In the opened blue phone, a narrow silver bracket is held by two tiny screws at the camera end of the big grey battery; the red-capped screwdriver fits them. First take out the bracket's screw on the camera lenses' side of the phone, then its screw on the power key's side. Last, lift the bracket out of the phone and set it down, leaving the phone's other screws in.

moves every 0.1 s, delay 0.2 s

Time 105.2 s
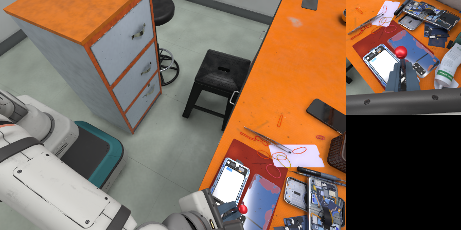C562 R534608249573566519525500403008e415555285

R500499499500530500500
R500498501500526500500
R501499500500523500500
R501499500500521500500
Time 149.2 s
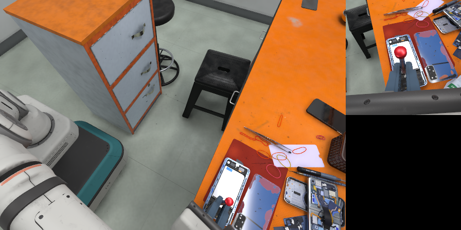C562 R529609253552565555573500432008e423568275

R499495501499541500500
R499498499499545500500
R498498500500541500500
R498497500499535500500
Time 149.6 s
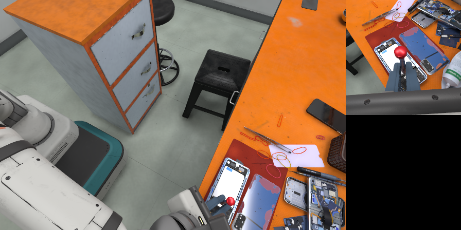C562 R529608252572565523529501404008e410549289

R500499499499531500500
R500499500499528500500
R500499500500524500500
R501499500501520500500
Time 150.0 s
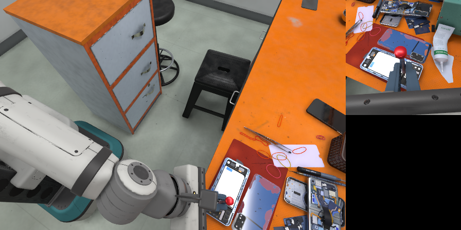C562 R529608252575565491488500401008e406542298

R501499500500518500500
R500500500500518500500
R499500500500518500500
R499500500500519500500
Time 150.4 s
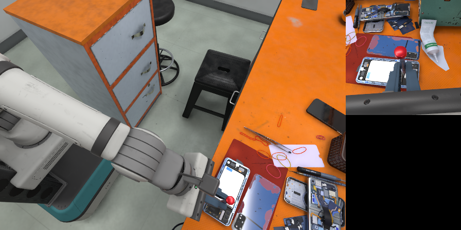C562 R529608253568566468457500409008e406541304

R500500499500523500500
R501501499500528499500
R501500499499531499500
R500500499499535499500
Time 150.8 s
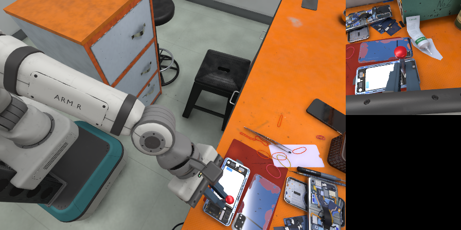C562 R529608253554566448431500428008e411543308

R500501499500542500500
R500503499500544500500
R500504500499541500500
R499503500499533500500
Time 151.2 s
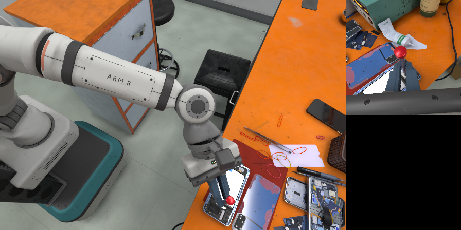C562 R529608252524566429405500468008e421551311

R500502501500518500500
R499501500
hold
hold
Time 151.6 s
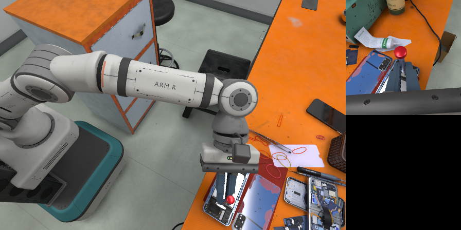C562 R529610253496565424400500505008e439569311

R500500500
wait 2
R500503500
R500505500
R500504500500495500500
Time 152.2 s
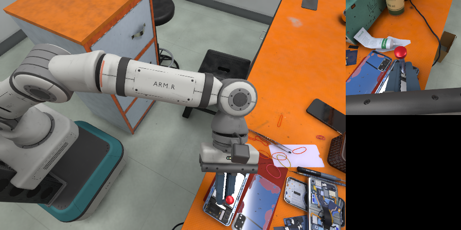C562 R528610253496565425400500505008e438569311

R499503500500490500500
R499503500501487500500
R499503500501486501500
R500503500501486501500
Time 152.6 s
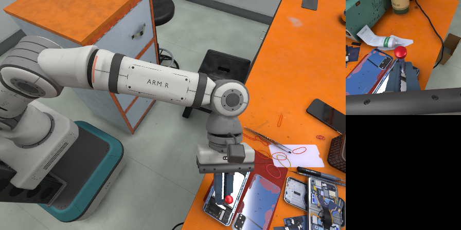C562 R528610253505565424400501494008e433563312

R500503500501485501500
R500503500501484501500
R500503500501484501500
R500502500501483501500
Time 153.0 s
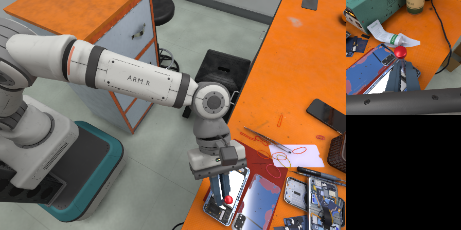C562 R528610253519565426403500475008e428556312

R500502500501482501500
R500502500500480501500
R500502500500480501500
R500502499500480501500
